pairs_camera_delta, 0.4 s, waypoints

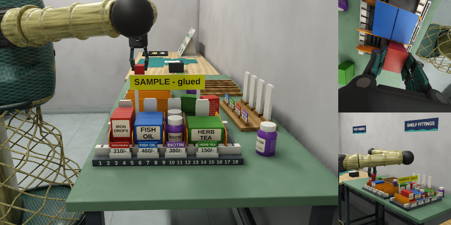R -135 -213 1291, 1 94 34, -100 2 -2, 44. Base. Camera 384, -1 -94 -33

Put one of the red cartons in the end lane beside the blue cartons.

position x=-6 y=+40 z=+14 rotation rx=+0.1 ry=+0.0 rz=-0.1 grip=-4
